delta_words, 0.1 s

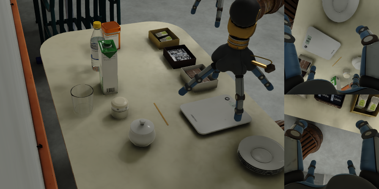R 361 667 1516, -2 100 -1, 18 1 98, 195, tips 0 -110 179, 109 0 179, 0 109 179, -109 0 179. L 289 680 925, -1 100 1, 15 1 -99, 195, tips 0 110 179, 146 0 158, 0 -110 179, -146 0 158. Camera 847, 2 60 80, 100 -3 0

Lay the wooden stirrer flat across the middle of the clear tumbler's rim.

R down 20 L down 20 away 1t500500500i501500500r499500500
